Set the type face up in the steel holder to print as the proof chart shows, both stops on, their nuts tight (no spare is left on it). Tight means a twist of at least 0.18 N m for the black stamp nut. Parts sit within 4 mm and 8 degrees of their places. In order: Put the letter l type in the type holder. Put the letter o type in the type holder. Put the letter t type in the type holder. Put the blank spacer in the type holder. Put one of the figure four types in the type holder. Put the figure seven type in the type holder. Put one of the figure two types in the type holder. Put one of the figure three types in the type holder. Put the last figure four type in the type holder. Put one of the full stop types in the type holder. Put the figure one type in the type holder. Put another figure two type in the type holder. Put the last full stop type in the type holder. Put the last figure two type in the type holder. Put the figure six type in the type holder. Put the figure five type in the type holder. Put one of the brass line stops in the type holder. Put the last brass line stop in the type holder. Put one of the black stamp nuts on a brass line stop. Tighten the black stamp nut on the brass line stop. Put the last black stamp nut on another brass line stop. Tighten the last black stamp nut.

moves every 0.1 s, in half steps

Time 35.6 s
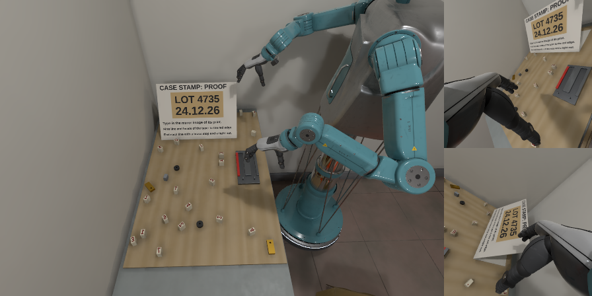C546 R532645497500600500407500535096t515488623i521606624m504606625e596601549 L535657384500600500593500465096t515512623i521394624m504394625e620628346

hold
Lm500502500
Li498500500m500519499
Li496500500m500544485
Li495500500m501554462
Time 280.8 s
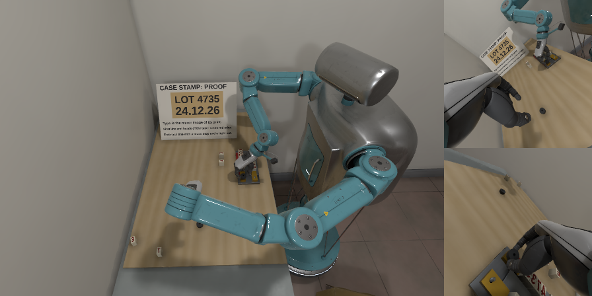C546 R520717415501600499401501488014t514525624i516563626m507545563e528641485 L478665346502600498508498400021t515478625i515428626m507457574e542636313

R500500500503618501500e498540402
R502502499503618501500e503536411
R502502499501618502500e506512414
R501500497500618500500e512534433
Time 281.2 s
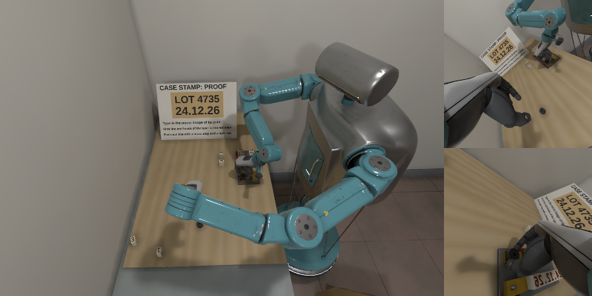C546 R520717416500600499425501566014t515525624i516563626m507545563e528647467 L478666346502600498508498400021t515478625i515428626m507457574e542636313

R501500497500618500500
R503502501502618499500e513528456
R502502499502616499500e509502462
R501500497500616500500
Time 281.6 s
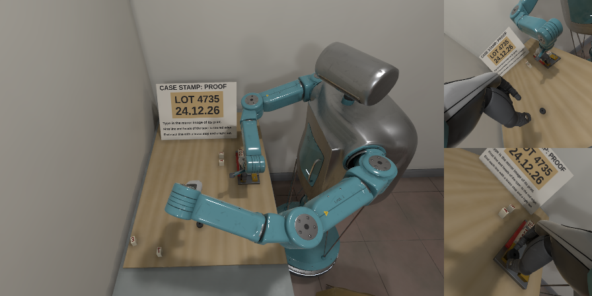C546 R521717416500600500500500600013t515526624i516563626m507545563e530653458 L478665346502600498508498400021t515478625i515428626m507457574e542636313

R501500497500616500500e503508491
R499502498500618500500
R499500498500618500500
R499502498500616500500
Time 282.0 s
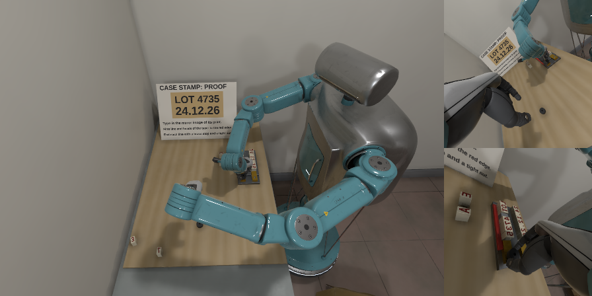C546 R521717416500600500575500566013t516527624i516564626m507545563e531656459 L478665346502600498508498400021t515478625i515428626m507457574e542636313

R499502498500616500500
R497502499498616501500e502532579
R497502499498616501500
R497502499498618501500
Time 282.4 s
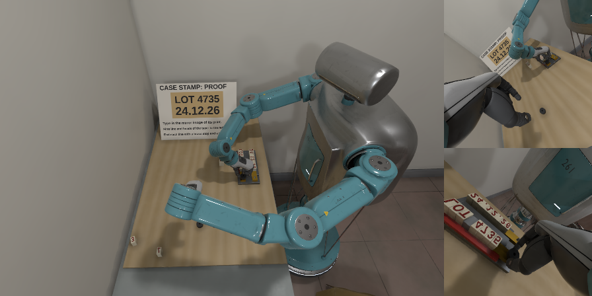C546 R521717415500600500599500489013t516527624i516564626m507545563e531662474 L478665346502600498508498400021t515478625i515428626m507457574e542636313

R497502499500618500500
R496502501498618501500
R496502501498616501500
R496502501498614501500
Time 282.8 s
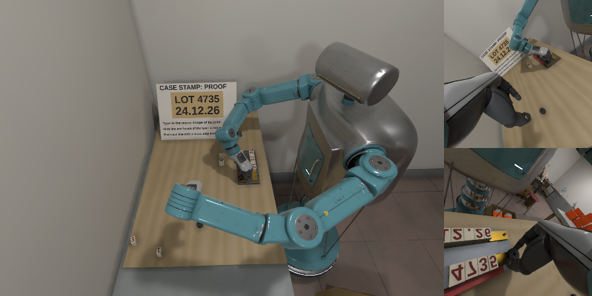C546 R521717415500600501557501418013t516527624i516564626m507545563e536666495 L478665346502600498508498400021t515478625i515428626m507457574e542636313

R498502501498602501500
R498500501496584501500t501506499i500491498
R498500501498548501500t500502499i500497499
R501500502498510501500t500499500i500501500
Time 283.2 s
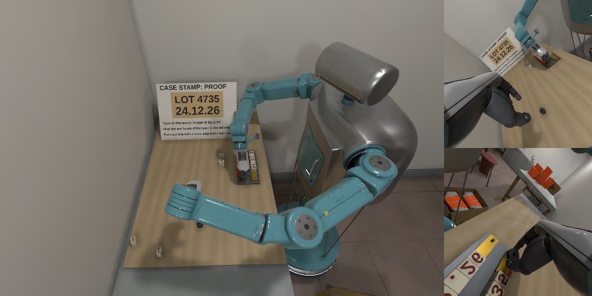C546 R521717415500600500503500400014t517526624i515564626m507545563e541666506 L478665346502600498508498400021t515478625i515428626m507457574e542636313

R501502502500470500500i501502500
R499502503500436500500t500499500i500502500
R500502500500408500500t500498500i500502500
R502500499500390500500t500494500i500506500m500500502
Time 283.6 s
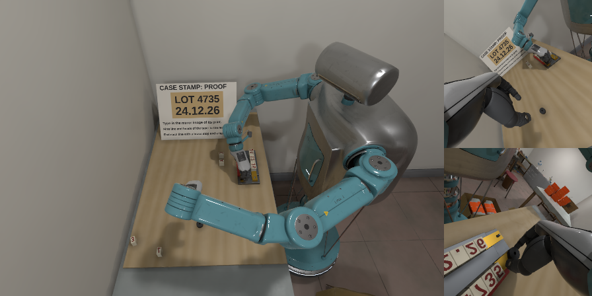C546 R521717415500600500541500409017t516524624i516568626m507545563e538666500 L478665346502600498508498400021t515478625i515428626m507457574e542636313

R502498499500382500500t499496500i500507499m500499505
R500498500500380500500t499498500i500504499m499500506
R500500500500378500500m499500506
R500500500501378502500m500500505
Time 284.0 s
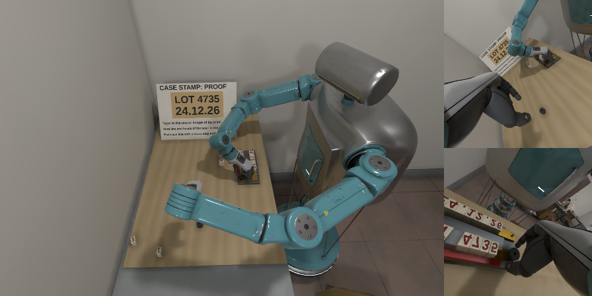C546 R521717415501600499596499472023t516521624i516573625m506544570e531662479 L478665346502600498508498400021t515478625i515428626m507457574e542636313

R500500500503380501500m500499504e490456398
R500500500503380503500m500499503
R498498501501380504500
R498500501501380502500m500500501
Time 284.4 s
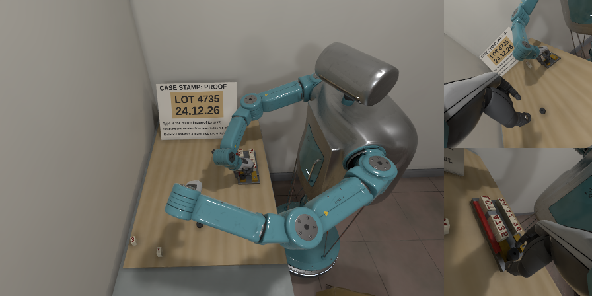C546 R521717415500600499583500555023t516521624i516573625m506543574e530655460 L478665346502600498508498400021t515478625i515428626m507457574e542636313

R499500503501380502500
R499500503503380501500e500484485
R498500501501382502500i499500500e497488503
R499502498500382500500e496504520
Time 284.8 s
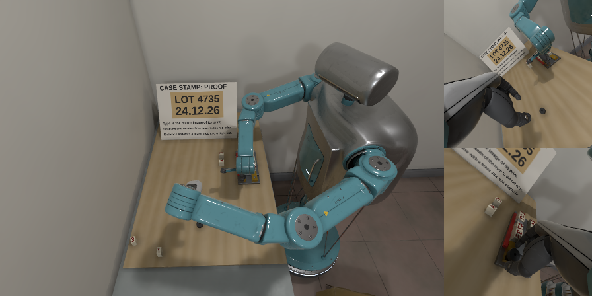C546 R520717416500600500511500599023t516521624i515573625m506543574e530651457 L478665346502600498508498400021t515478625i515428626m507457574e542636313

R500500500500382500500e495514537
R499500498500390500500
R500500500500430500500e492474521
R500500500500472500500
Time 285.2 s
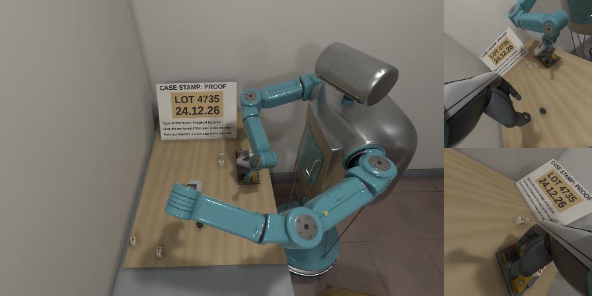C546 R520717416500600500442500581023t516521624i515573625m506543574e529650463 L478665346502600498508498400021t515478625i515428626m507457574e542636313

R500500500500496500500
hold
hold
R499500498500452500500e493456511
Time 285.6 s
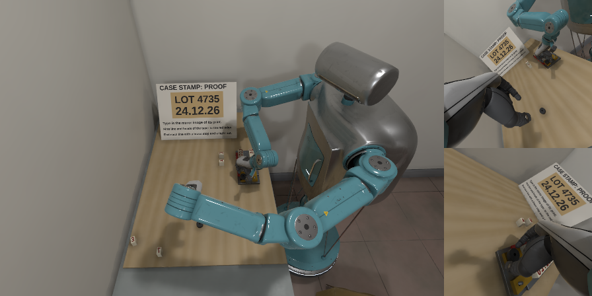C546 R520717416500600500440500580023t516521624i515573625m506543574e529649464 L478665346502600498508498400021t515478625i515428626m507457574e542636313

R497500499500404500500
R498500501500384500500e491446564
R500500500500382500500
R502500499500382500500e502466590
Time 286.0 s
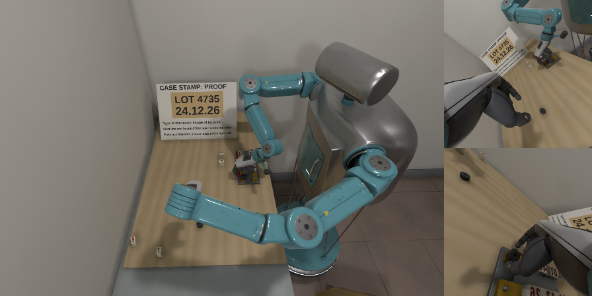C546 R520717415500600500401500517023t516521624i515573625m506543574e527638474 L478665346502600498508498400021t515478625i515428626m507457574e542636313

R502498499499384498500t499502500i500498500
R500498500499396498500t499504500i500496500
R500498500498414501500t500504500e514476569
R499500498498448501500t500504500i500496500
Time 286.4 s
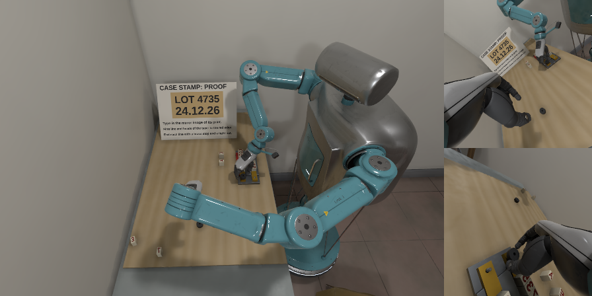C546 R520717415499600501417500445018t515524624i515570625m506543574e529631491 L478665346502600498508498400021t515478625i515428626m507457574e542636313

Rt500503500i500496500
Rt500503500i500496500
R498500501t500498500i500496500
Ri500496500
Ri500496500
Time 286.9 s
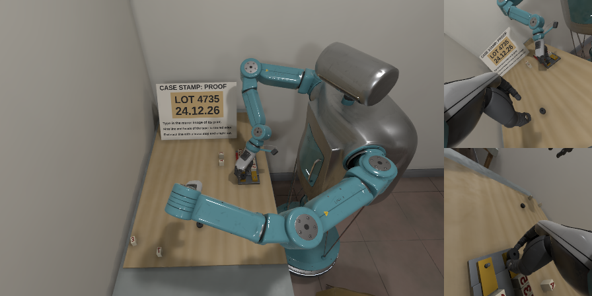C546 R520717415499600500422500438016t515524624i515566625m506543574e530631493 L478665346502600498508498400021t515478625i515428626m507457574e542636313

R500500500499506498500t500504499i500498499
R500500500499534498500t501509498i501494498m500500497
R500500500500566500500t501507499i501496499
R500500500500594500500m500500497
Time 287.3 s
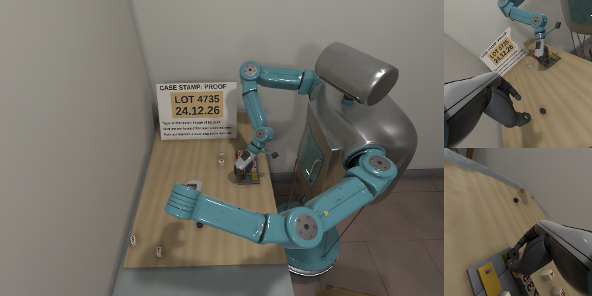C546 R520717415500600500409500458014t514526624i516564625m506543572e529634489 L478665346502600498508498400021t515478625i515428626m507457574e542636313

R500500500500610500500t501506499i500495499m500500497
R500500500501618502500t502507499m500500497
R500500500503620501500t502508499i500494498m500500497
R500500500502620499500t503510498i501493498m500500497e506530414
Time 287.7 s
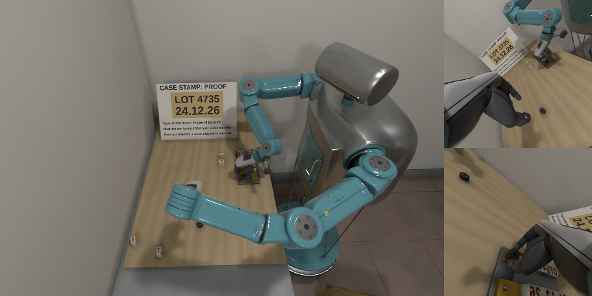C546 R520717416500600499407500538013t514525624i515564625m506544568e527645473 L478665346502600498508498400021t515478625i515428626m507457574e542636313

R500500500500618500500m500500497
R500500500501618502500t503511498i501491498m500500497e516554444
R500500500502620499500m500500497e514546453
R500502500502620499500m500501498e511516456
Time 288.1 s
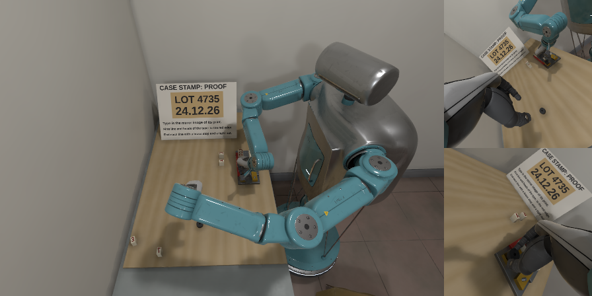C546 R520717416500600499468501595013t514526624i515564625m507544565e530653461 L478665346502600498508498400021t515478625i515428626m507457574e542636313

R500500500500620500500e507504468
R500500500500620500500
R500502500500620500500
R500502500500618500500e499512515
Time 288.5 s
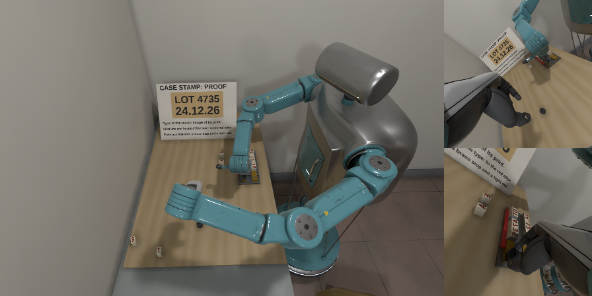C546 R521717416500600500552500586013t514527624i515564625m507545564e531656457 L478665346502600498508498400021t515478625i515428626m507457574e542636313

R499502498500618500500
R499500498500618500500
R500502500500620500500
R500502500500620500500
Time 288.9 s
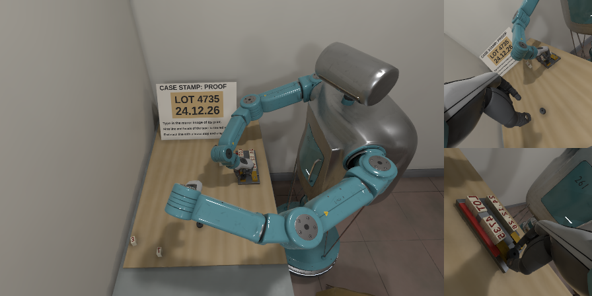C546 R521717415500600500599500517013t515527624i515564625m507545564e531659467 L478665346502600498508498400021t515478625i515428626m507457574e542636313

R497502499498618501500
R498502501498618501500
R498502501498620501500
R498502501498620501500
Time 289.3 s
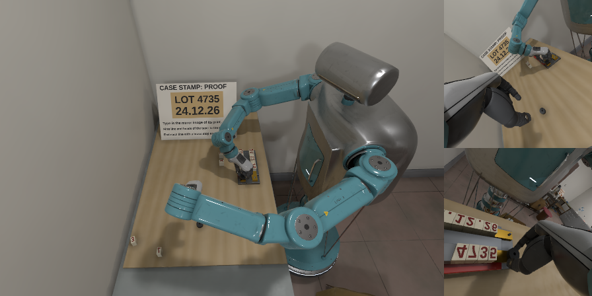C546 R521717415500600501577501436013t515527624i515564625m507545564e533663489 L478665346502600498508498400021t515478625i515428626m507457574e542636313

R498502501498616501500
R498500501498604501500
R500500500498586501500t501507498i501493498m500500499
R500500500496550501500t500502500i500498500m500500499
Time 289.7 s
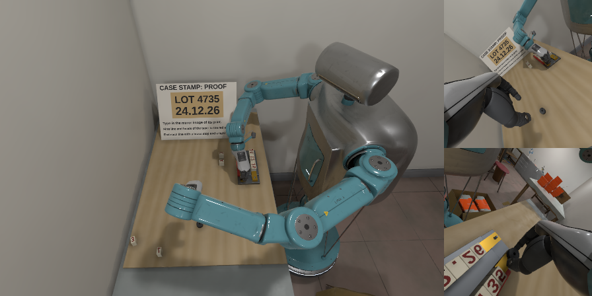C546 R521717415500600501512501401013t515527624i515564625m507545563e539664505 L478665346502600498508498400021t515478625i515428626m507457574e542636313

R500500500498510501500t500499500i500501500m500500501
R500502500500468500500t500499500m500500501
R500502500500434500500t500498500i500502500
R500502500500408500500t500498500i500502500
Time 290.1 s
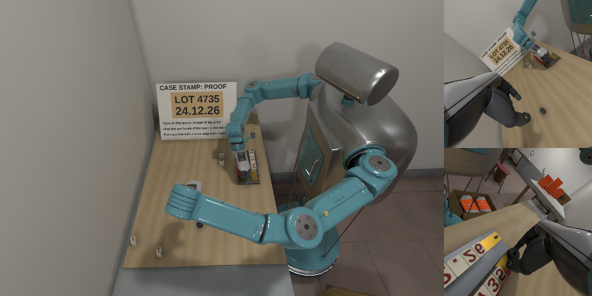C546 R521717415500600500528500404016t515525624i515567626m507545564e538664503 L478665346502600498508498400021t515478625i515428626m507457574e542636313

R500500500500390500500t500495500i500506500m500500501
R502498499500382500500t500496500i500506500m500499505
R502498499500380500500i500504500m500499507
R502500499500378500500m500499507
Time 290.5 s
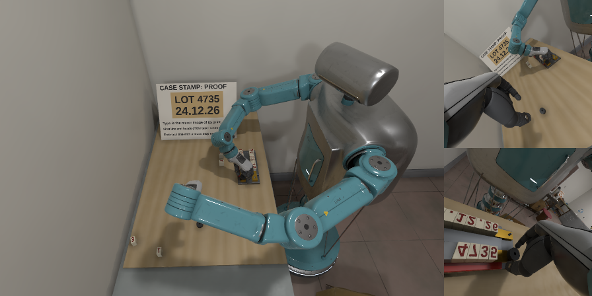C546 R521717415500600499589500455023t515521624i515573626m507543568e532662484 L478665346502600498508498400021t515478625i515428626m507457574e542636313

R500500500501378502500m500500505
R500500500503380501500e495464399
R499500503503380503500m500500502
R497500503501380504500
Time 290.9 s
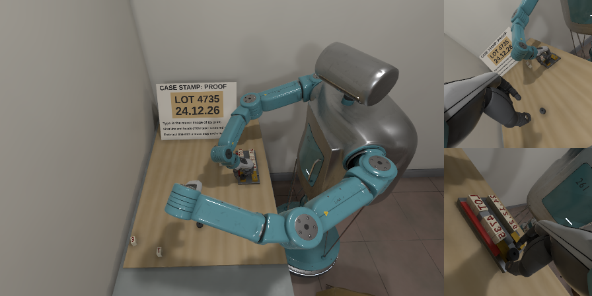C546 R521717415500600499592500540023t515521624i515573626m507543573e530656463 L478665346502600498508498400021t515478625i515428626m507457574e542636313

R499500503501380502500
R498500501503380501500
R498500501503380501500e500484487
R498500501501380502500e498500507
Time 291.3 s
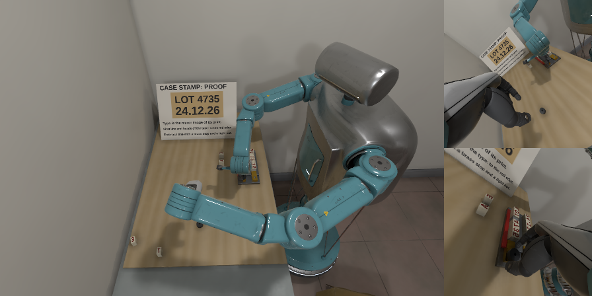C546 R521717416500600500528500596023t515521624i515573626m507543574e531651456 L478665346502600498508498400021t515478625i515428626m507457574e542636313

R498502501500382500500e496508527
R500500500500382500500e493506538
R499500498500382500500e486462536
R499500498500382500500e484426537
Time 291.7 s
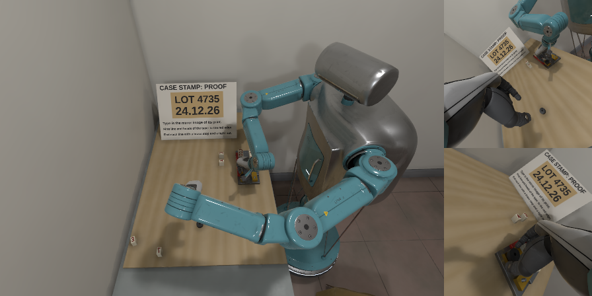C546 R520717416500600500445500584023t515521624i515573626m507543574e529650463 L478666346502600498508498400021t515478625i515428626m507457574e542636313

R498500501500390500500
R503500501500430500500
R502500499500474500500
hold
